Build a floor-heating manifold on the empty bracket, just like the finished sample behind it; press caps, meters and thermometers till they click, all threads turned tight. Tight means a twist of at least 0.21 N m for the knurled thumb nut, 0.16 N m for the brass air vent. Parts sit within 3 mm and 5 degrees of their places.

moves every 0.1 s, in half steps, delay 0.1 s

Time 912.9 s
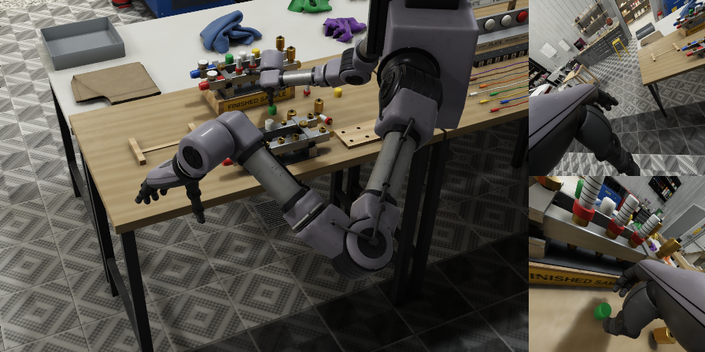C537 R510813777501600500513500599046t515517624i523577625m505577625r489540566l473538559e572743706 L463714515500600500576500435096t515512623i526395624m505394625r484394622l460398603e547705474

R499546499500498500500t500501500i500499500m500499500
R499534499t500503500i500496500m500496500
R500522500t500504500i500496500m500496500
R500512500t500504500i500496500m500496500
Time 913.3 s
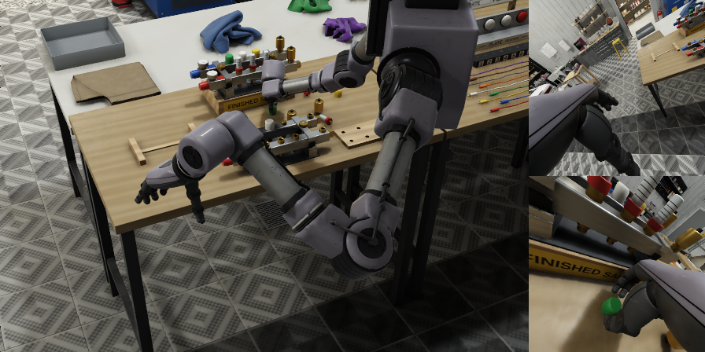C537 R510822777501600500510500600040t515520624i523575625m505575625r489540566l473538559e567743703 L463714515500600500576500435096t515512623i526395624m505394625r484394622l460398603e547705474

Rt500503500i500496500m500496500
Rt500503500i500496500m500496500
R500500500t500503500i500496500m500496500
Rt500504500i500496500m500496500
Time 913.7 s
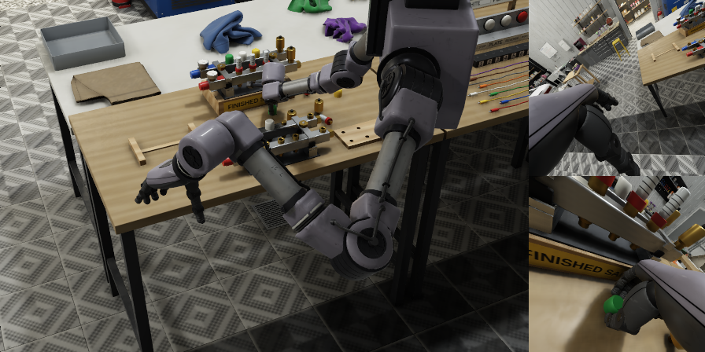C537 R510823777500600500510500599030t515524624i522569625m505569625r489540566l473538559e565743703 L463714515500600500576500435096t515512623i526395624m505394625r484394622l460398603e547705474

Rt500504500i500496500m500496500
Rt500499500i500495500m500501500
Rt500506498i500498499m500498499
Rt501515496i500495498m500494498r500500497l500500498
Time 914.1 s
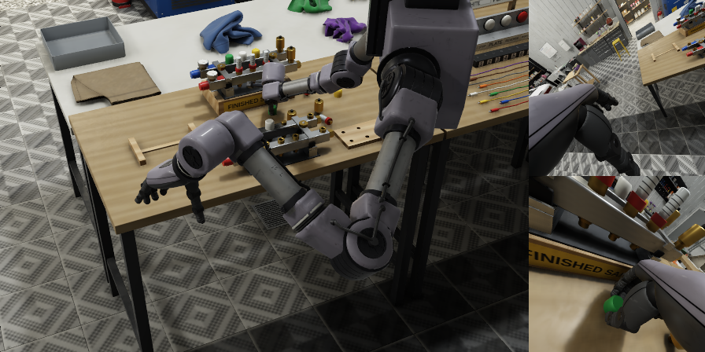C537 R510823777500600500510500599026t515525624i522565626m505567625r489540566l473538559e565743702 L463714515500600500576500435096t515512623i526395624m505394625r484394622l460398603e547705474

Rt501514497
R500496500r500500497l500500497
R500490500t502513497i499493499m500493498r500500497
R499474496i499492498m500492497l500500498
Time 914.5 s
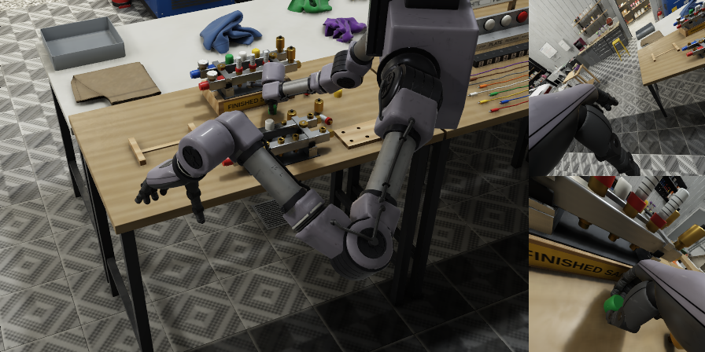C537 R510823777500600500510500599023t515528624i522566625m505566625r489540562l473538556e566743703 L463714515500600500576500435096t515512623i526395624m505394625r484394622l460398603e547705474

R497458486500498500500t502514496r500500497l500500498
R491446466500494500500r500501497l500500498
R485442444500492500500t501517495i499491498m500492497l500501498
R479444421500490500500t502519494i499490497m500491496r500501498l500501498
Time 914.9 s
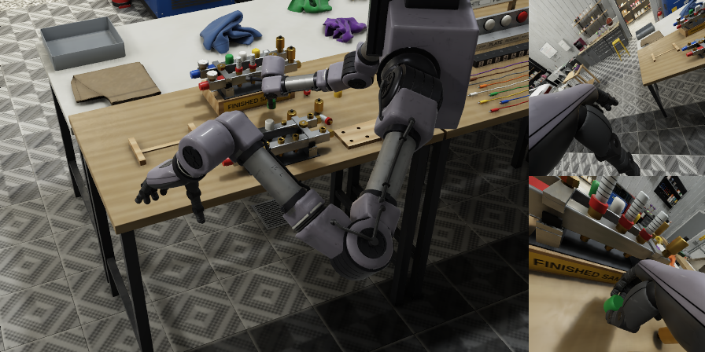C537 R509813772500600501508499600023t515528624i522565625m505566625r488541558l473538554e573744704 L463714515500600500576500435096t515512623i526395624m505394625r484394622l460398603e547705474

R477450410500488500500t502520494m500490496r500501498l500501498
R475452403497486500500
R472452400497486500500r500501499l500501499
R472454400500486500500l500501499
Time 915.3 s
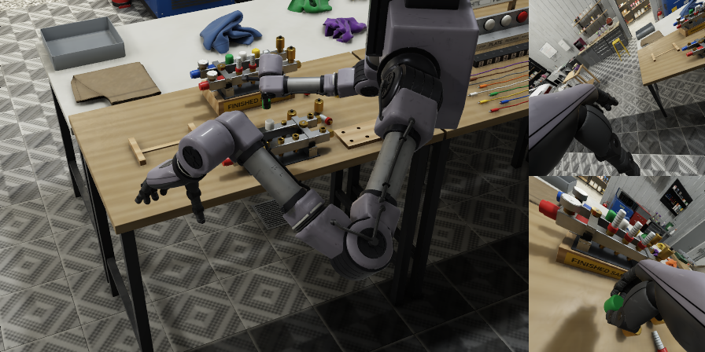C537 R504802753500600501499499600022t515528624i522565625m505566625r488542556l473539552e581748699 L463714515500600500576500435096t515512623i526395624m505394625r484394622l460398603e547705474

R472462400500486500500
R474476398499486499500
R472494403499486499500
R478518422500488500500
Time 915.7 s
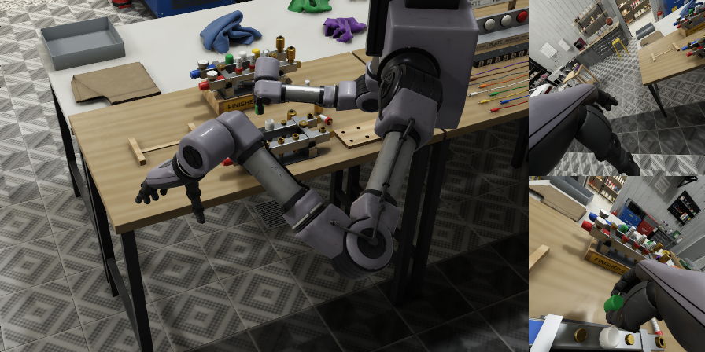C537 R499795732500600501489499599022t515528624i522565625m505566625r488543556l472540551e581753687 L463714515500600500576500435096t515512623i526395624m505394625r484394622l460398603e547705474

R485532444500492500500
R493530470
R496520487
R499508499
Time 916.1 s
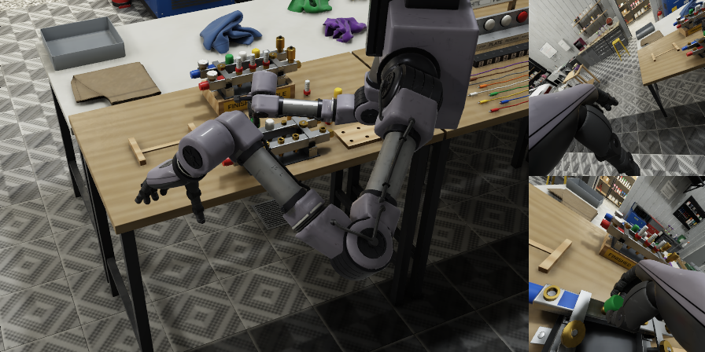C537 R496801722500600501484499599022t515528624i522565625m505566625r488543556l472540551e579756675 L463714515500600500576500435096t515512623i526395624m505394625r484394622l460398603e547705474

R500504500
hold
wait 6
R501500499
R501500499501500501500
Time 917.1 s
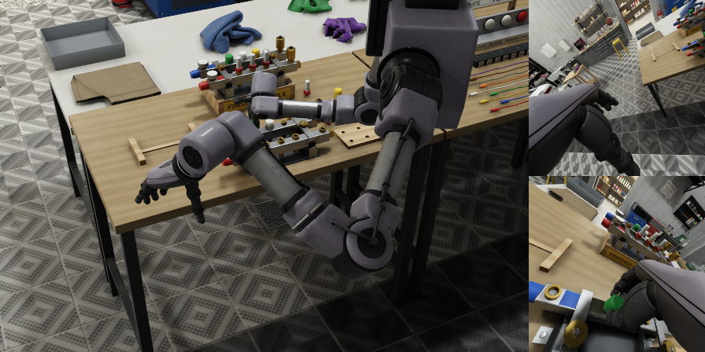C537 R496802722500600501484499599022t515528624i522565625m505566625r488543556l472540551e579756674 L463714515500600500576500435096t515512623i526395624m505394625r484394622l460398603e547705474

R500502497504500501500
R499504499
R500508500
R500510500
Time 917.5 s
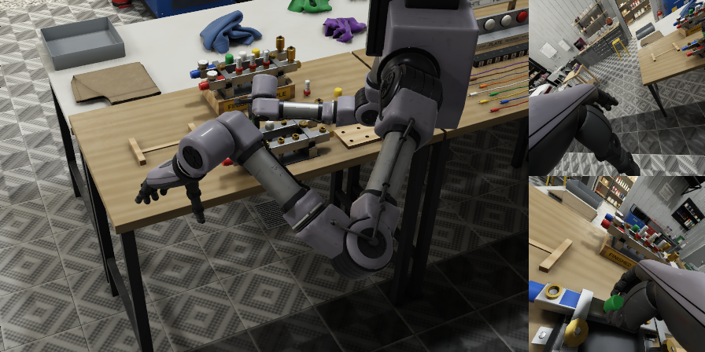C537 R496802721499600503484497599022t515528624i522565625m505566625r488543556l472540551e580757673 L463714515500600500576500435096t515512623i526395624m505394625r484394622l460398603e547705474

R500512500
R500512500
R500512500
R500512500
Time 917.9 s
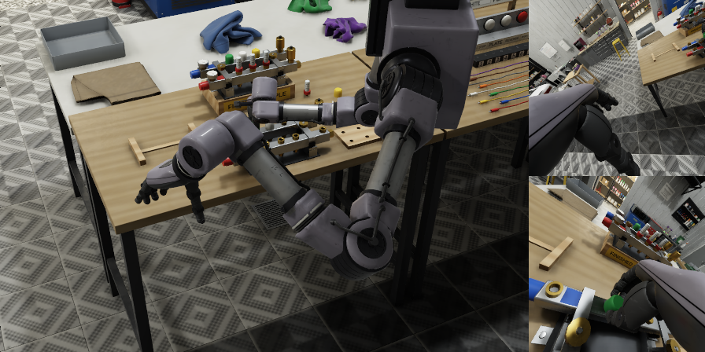C537 R496804722499600503484497599022t515528624i522565625m505566625r488543556l472540551e579757673 L463714515500600500576500435096t515512623i526395624m505394625r484394622l460398603e547705474

R500512500
R500512500
R500500500
R501498499
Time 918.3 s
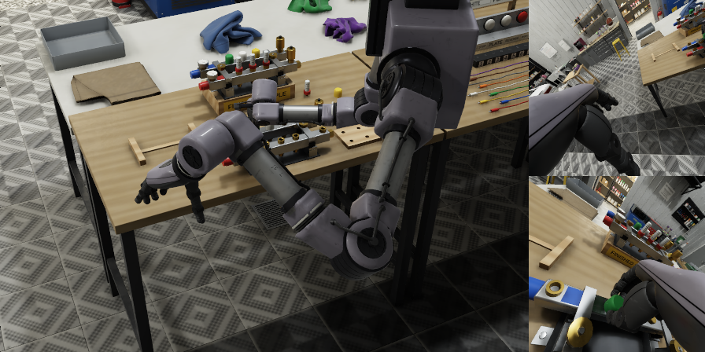C537 R496806722499600503484497599022t515528624i522565625m505565624r488543556l472540551e579757673 L463714515500600500576500435096t515512623i526395624m505394625r484394622l460398603e547705474

hold
hold
hold
hold
hold
R500496500
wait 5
Rt502510498i500495499m500495499
R501498501t500501500i500499500m500499500
Rt500499500i500501500m500501500
hold
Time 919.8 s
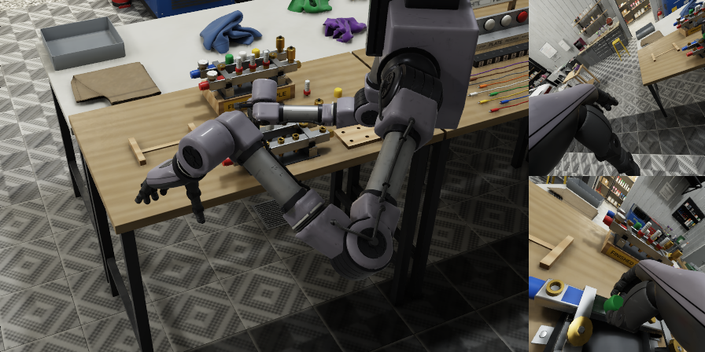C537 R496806722499600503484497599025t515527624i522566625m505567625r488543556l472540551e579757673 L463714515500600500576500435096t515512623i526395624m505394625r484394622l460398603e547705474

Rt500500499i500501500m500501500
Rt500500499i500501500m500501500
R500498500t500496500i500505500m500505500
R500492500t500493500i501506500m500506500r500498505l500499504
R500480500r500499505l501498505
R500470500t500497500r500499505l501498506
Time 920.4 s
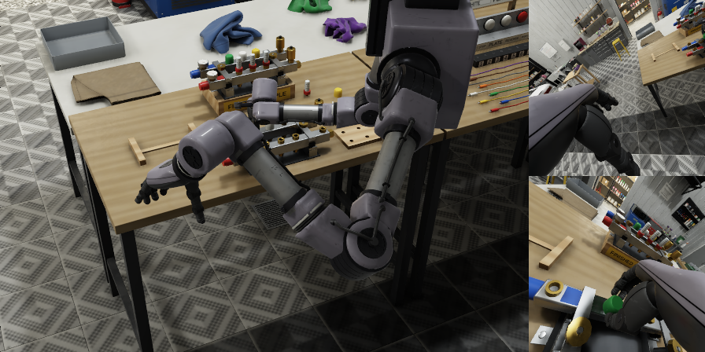C537 R496805722499600503484497599034t515522624i523571625m505572625r488542557l472539552e580757673 L463714515500600500576500435096t515512623i526395624m505394625r484394622l460398603e547705474

R500460500i500501500r500499505l500499504
R500456500r500499505l500500503
R500466500
R500480500l500500501
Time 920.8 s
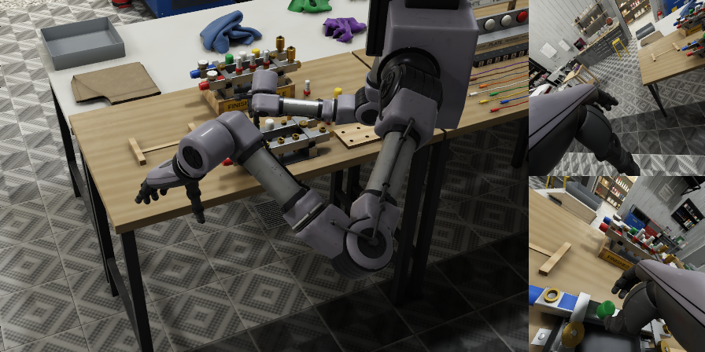C537 R496798722499600503484497599040t515519624i523574625m505574625r489540564l473537558e580756674 L463714515500600500576500435096t515512623i526395624m505394625r484394622l460398603e547705474

hold
hold
hold
B500498495
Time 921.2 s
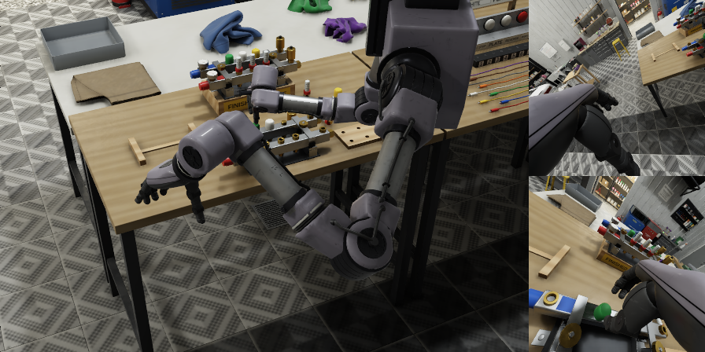C537 R496795722499600503484497599040t515519624i523574625m505574625r489540566l473537559e579756675 L463714515500600500576500435096t515512623i526395624m505394625r484394622l460398603e547705474

B499492482
R499498501 B497483464
B495476449
B494472440
